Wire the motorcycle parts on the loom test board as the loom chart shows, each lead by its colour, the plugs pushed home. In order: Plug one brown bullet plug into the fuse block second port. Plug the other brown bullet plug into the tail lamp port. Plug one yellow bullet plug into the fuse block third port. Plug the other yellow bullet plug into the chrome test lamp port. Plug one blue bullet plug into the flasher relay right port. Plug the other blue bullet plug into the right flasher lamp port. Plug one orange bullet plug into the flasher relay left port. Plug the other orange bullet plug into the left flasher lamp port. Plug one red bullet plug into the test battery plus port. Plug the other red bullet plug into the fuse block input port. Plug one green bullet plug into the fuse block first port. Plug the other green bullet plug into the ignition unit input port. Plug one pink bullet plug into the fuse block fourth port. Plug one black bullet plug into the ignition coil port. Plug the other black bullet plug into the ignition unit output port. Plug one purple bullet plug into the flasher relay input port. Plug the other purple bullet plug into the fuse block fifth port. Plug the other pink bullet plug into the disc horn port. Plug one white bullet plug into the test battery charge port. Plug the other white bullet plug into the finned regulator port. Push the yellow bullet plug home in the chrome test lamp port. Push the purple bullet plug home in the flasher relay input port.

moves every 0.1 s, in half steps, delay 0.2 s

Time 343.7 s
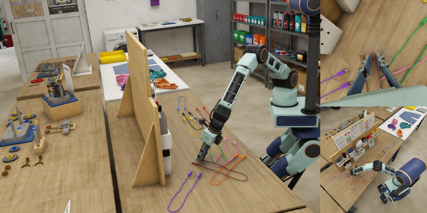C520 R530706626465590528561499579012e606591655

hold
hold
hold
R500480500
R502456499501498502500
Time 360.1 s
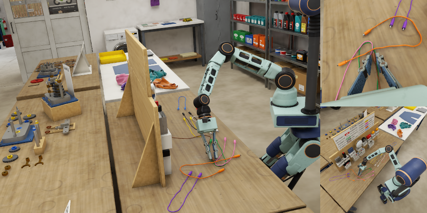C520 R545707628509582443401499483018e581600727

hold
hold
hold
hold
hold
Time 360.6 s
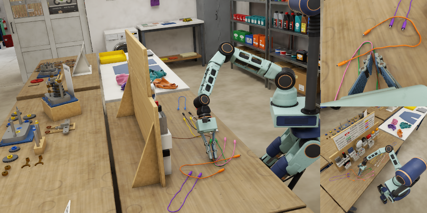C520 R544707628508582443401498483011e581601727

hold
R503484501
R503460503501504497500
R496430514502514499500
R489416529500522500500
R481420553499526498500
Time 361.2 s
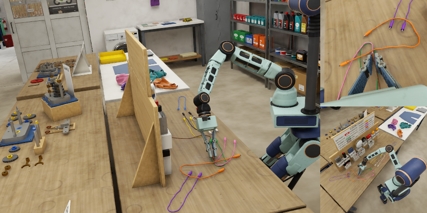C520 R545701629507582443401499486011e585594728

R471432574499530498500
R464446585499530498500
R462456592500530500500
R461464594500532500500
R459468595500532500500
